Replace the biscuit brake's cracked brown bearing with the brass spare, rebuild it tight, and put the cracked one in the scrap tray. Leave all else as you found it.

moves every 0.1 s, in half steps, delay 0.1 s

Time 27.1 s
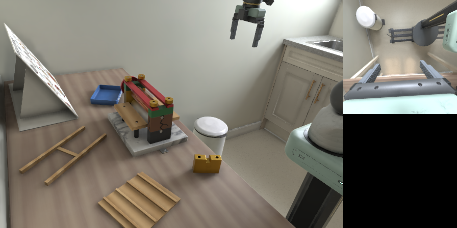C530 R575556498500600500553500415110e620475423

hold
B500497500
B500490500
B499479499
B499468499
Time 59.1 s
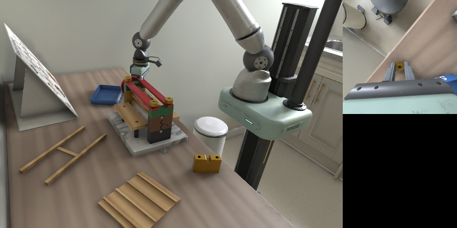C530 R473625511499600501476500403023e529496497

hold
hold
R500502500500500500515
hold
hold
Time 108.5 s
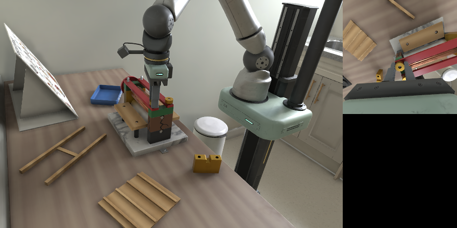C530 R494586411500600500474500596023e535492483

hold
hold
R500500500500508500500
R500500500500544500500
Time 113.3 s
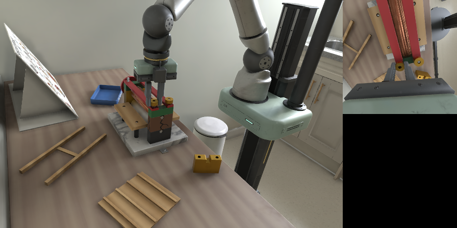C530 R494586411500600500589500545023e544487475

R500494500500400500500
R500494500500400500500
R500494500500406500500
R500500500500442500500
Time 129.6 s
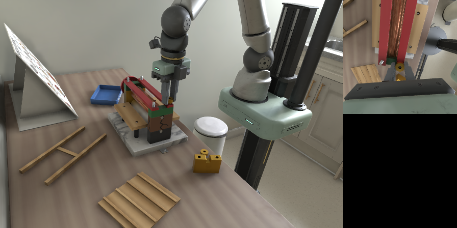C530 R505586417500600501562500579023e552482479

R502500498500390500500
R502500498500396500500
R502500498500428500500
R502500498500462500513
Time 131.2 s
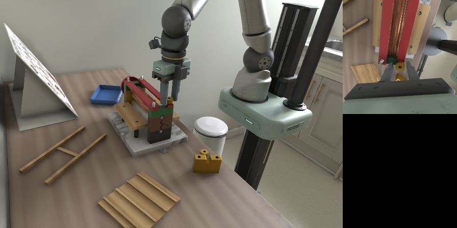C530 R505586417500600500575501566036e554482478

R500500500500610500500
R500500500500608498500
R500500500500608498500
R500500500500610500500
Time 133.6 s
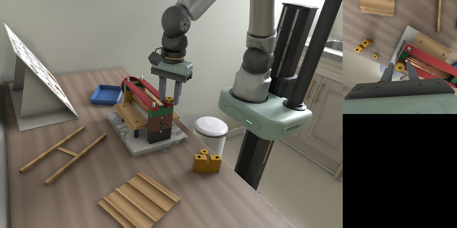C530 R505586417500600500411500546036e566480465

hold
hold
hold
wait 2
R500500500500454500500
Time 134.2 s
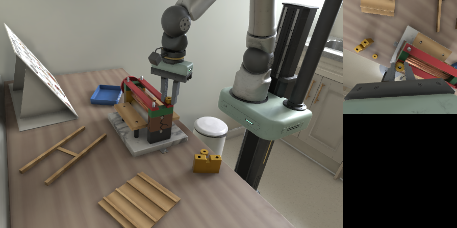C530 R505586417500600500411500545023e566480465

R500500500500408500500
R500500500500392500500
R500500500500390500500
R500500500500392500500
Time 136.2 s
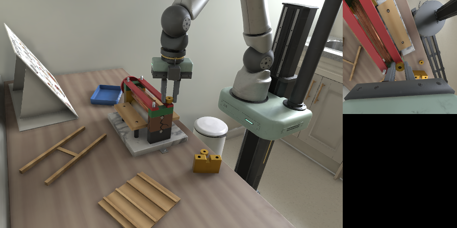C530 R505586418500600500596500527023e555481476

R499500496500392500500e480506521
R502500498498390500500
R502500498500390500500
R502500498500390500500
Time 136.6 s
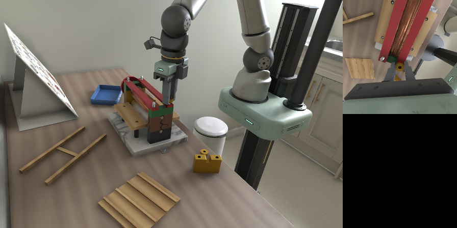C530 R505586417500600500544500590023e552482480

R502500498500396500500
R502500498500428500500
R502500498500462500513
R502500498500484500500
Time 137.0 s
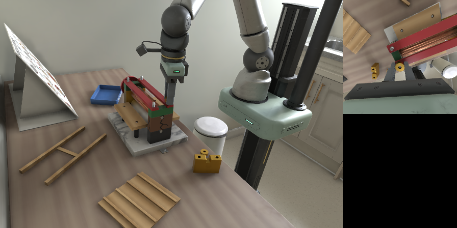C530 R505586417499600500474500597023e548484484

hold
hold
R500500502500508500500
R500500502500544500500
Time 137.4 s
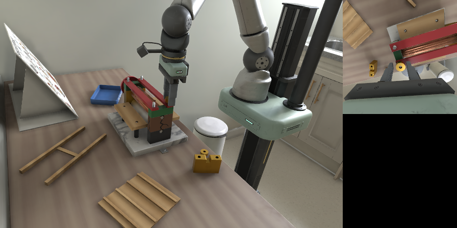C530 R505586417499600500467500595036e548484484

R500500500500580500500
R500500498500596500500
R500500500500602500500
R500500500498602500500
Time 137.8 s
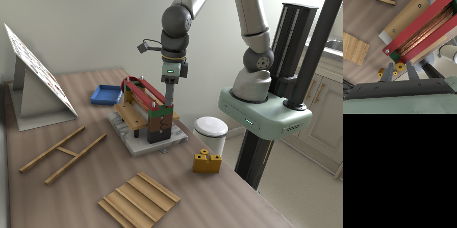C530 R505586417500600500518500598036e551483481

R500500500498600500500
R500500500500600500500
R500500500500600500500
R500500500500600500500
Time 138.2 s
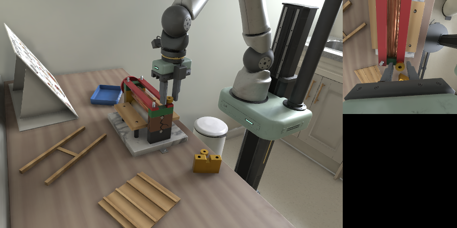C530 R505586417500600500582500558036e554481478

R500500500500602498500
R500500498500602498500
R500500500500600500500
R500500500500600500500
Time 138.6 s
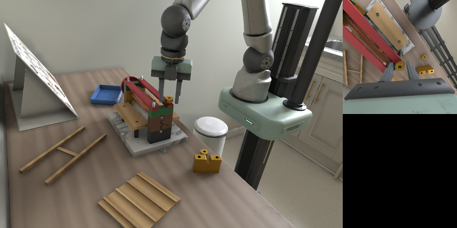C530 R505586417500600500599500484036e557481475

R500500500500600500500
R500500500500600500500
R500500500500600500500
R500500500500600500500
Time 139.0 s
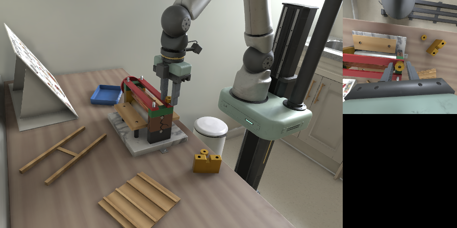C530 R505586417500600500560500420036e559481472

R500500500500602500500
R500500500500602500500
R500500500500594500500
R500500500500568500500
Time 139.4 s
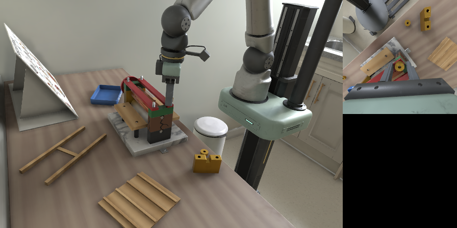C530 R505586417500600500487500401036e562480470

R500500500500536500500
R500500500500514500500
R500500500500504500500
hold
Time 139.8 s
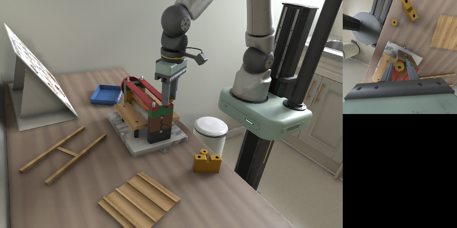C530 R505586417500600500455500411036e562480469

R500500500500500500464
hold
hold
R500500498
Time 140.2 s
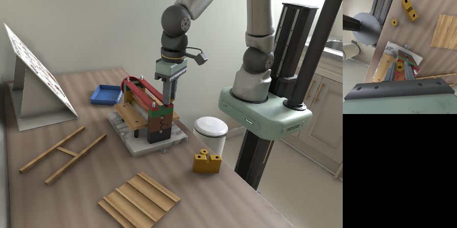C530 R505586417500600500454500411023e562480469

R500500498498492500500
R500500498500456500500
R500500498500420500500
R500498498500404500500e488500516
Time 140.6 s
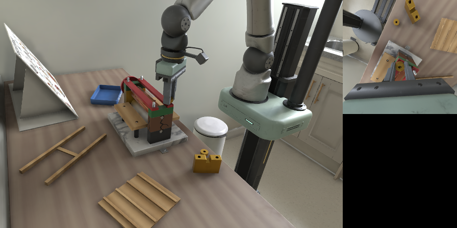C530 R505586417500600500467500406023e562480469

R500498498500398500500
R500498498500398500500
R500498498500400500500
R500498498500400500500
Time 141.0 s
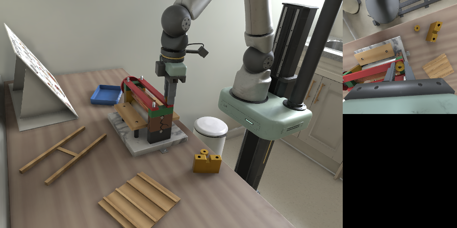C530 R505586417500600500540500409023e560480472

R500496498500398500500
R500496498500398500500
R500496498500400500500
R500496498500400500500
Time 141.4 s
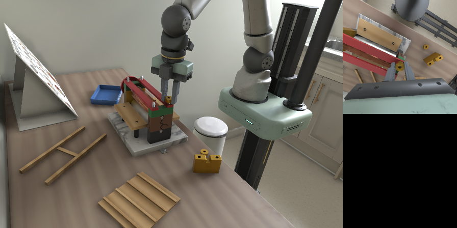C530 R505586417500600500593500462023e558481474

R500496498500398500500
R500496498500398500500
R500494498500400500500
R500494498500400500500
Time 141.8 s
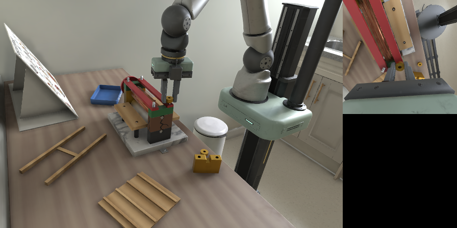C530 R505586417500600500593500537023e556481477

R500494498500400500500
R500494498500400500500e482504520
R500494498500406500500
R500498500500442500500
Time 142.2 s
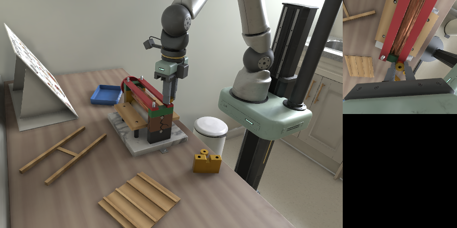C530 R505585417500600500541500591023e552482480

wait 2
R500500500500500500500
hold
R500498500
R500486500
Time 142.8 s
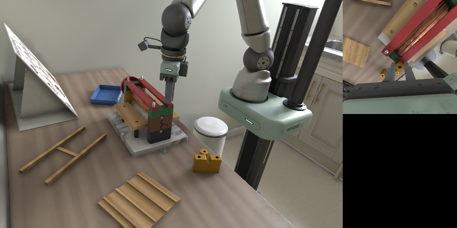C530 R505585417500600500516500599023e551482481

R500472500
R501466496500502500500
R503470490500506500500
R511490472500516500500
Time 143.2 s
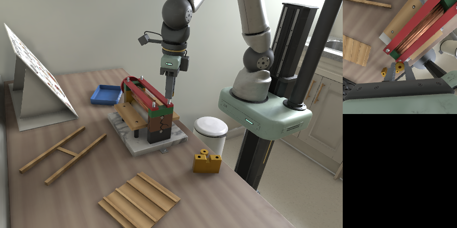C530 R505580417500600500517500598023e553481482

R520514453500528500500
R528534434500538500500
R532546421500544500500
R532556417498548500500
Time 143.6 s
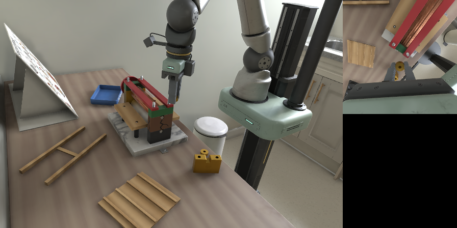C530 R509582407500600500536500593023e551483476

R532560419498548500500
R532562423500546500500
R531566425500544500500
R529572430500542500500
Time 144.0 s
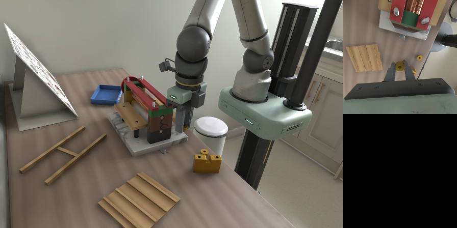C530 R516595389500600500567500574023e545490461

R528574432498540500500
R525578440498536500500
R520580453500528500500
R512570470500518500500
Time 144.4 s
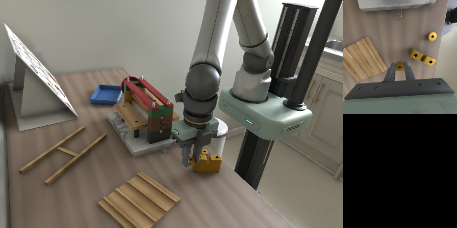C530 R522612375500600500586500551023e543500445

R506552485498508502500
R501532496
R502518498500500500500
R500508500
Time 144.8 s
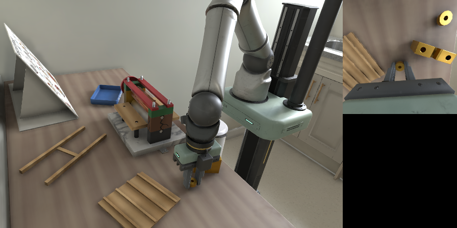C530 R524624370499600500590501544023e542507437

hold
hold
R500502502500500500515
hold
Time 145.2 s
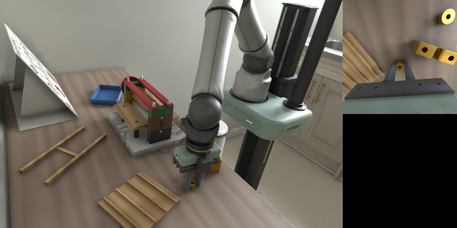C530 R524625370500600500590500543023e541508437

R498500500
hold
R500492500
R500480500
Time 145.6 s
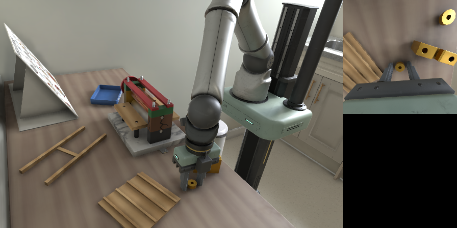C530 R524625370500600500590500543038e541508437

R499460504
R496436513
R487422528
R478420547500498500500
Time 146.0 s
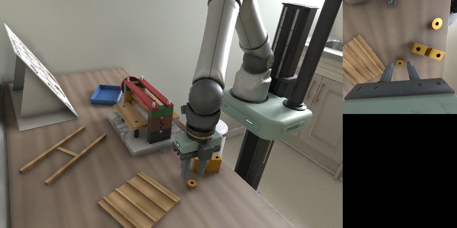C530 R523614372500600500590500544038e543503441

R473424560
R470430566500498500500
R466436569502498498500
R465440573502496498500
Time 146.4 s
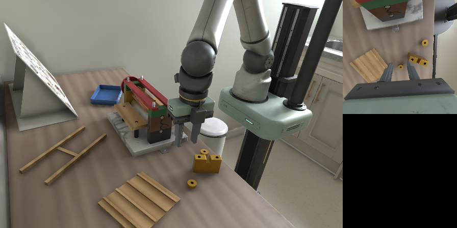C530 R517598386499600499589501545038e547492455

R463446575500496500500
R464448577
R462452580502498500500
R462456583502496500500
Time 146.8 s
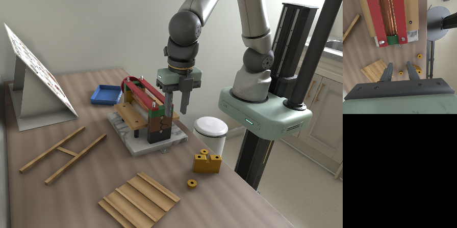C530 R509585403500600499588501547038e552485468

R461462586500496500500
R461466586500496500500
R459476588
R457488588502496500500
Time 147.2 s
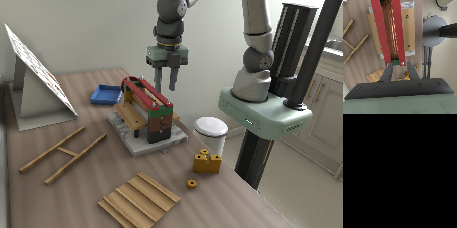C530 R500577422500600500587500550038e558480478

R462510580
R470538562500498500500
R481550541
R492548517
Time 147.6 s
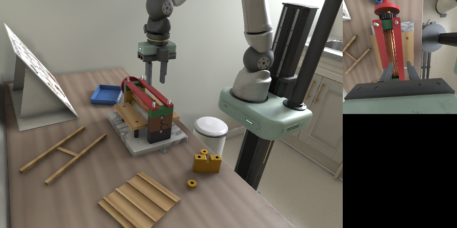C530 R492582437500600500586500551038e558479483

R499538504
R500524500
R500512500
hold
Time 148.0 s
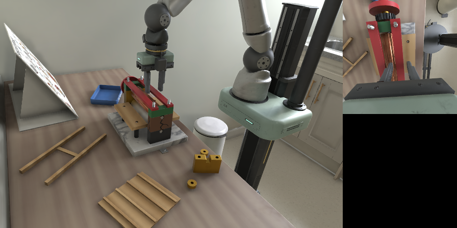C530 R492589439500600500586500551038e554481483

hold
R500500500500500500462
hold
hold
